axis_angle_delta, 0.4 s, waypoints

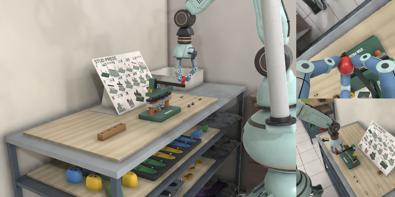R 329 19 197, 4 0 -100, 91 42 3, 22, tips 0 -19 146, 17 9 145, -16 9 145. Base. Camera -269 1158 441, 55 -80 -25, -83 -56 -3

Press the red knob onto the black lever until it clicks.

position: -0.1 0.0 0.8; rotation: -0.03 1.00 0.05 0.1; gripper: 0.7; thumb: 0.0 1.3 -0.6; index: -1.5 -0.8 -0.7; middle: 1.6 -0.9 -0.8
base: 0.0 0.0 0.0
